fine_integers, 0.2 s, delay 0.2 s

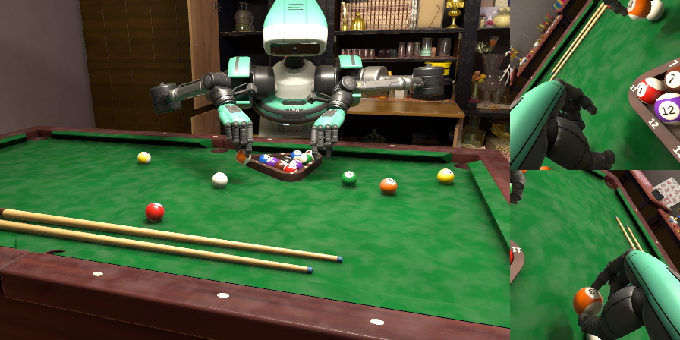R 661 -152 94, 11 6 -99, 84 53 12, 22, tips 15 20 124, 14 70 125, 7 45 63, -10 42 56, -22 42 51. L 616 70 71, 19 -1 -98, -82 54 -17, 36, tips 16 -11 124, 15 -81 126, 6 -44 73, -10 -40 64, -21 -39 59. Base. Camera 1824 -43 396, -95 -6 -29, -6 100 -2
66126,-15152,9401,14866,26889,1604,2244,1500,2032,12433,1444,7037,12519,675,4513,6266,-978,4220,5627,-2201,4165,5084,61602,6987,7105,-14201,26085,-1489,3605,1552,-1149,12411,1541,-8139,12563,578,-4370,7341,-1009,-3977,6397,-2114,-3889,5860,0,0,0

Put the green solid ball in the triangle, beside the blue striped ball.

59749,-7590,9494,13845,27527,1667,747,1597,3570,12145,1680,5618,12172,677,4519,6263,-987,4236,5616,-2169,4168,5072,66446,11834,6936,-16504,27914,-628,3618,1461,-1157,12411,1544,-8159,12564,571,-4376,7345,-1009,-3977,6597,-2047,-3883,5901,0,6,-1
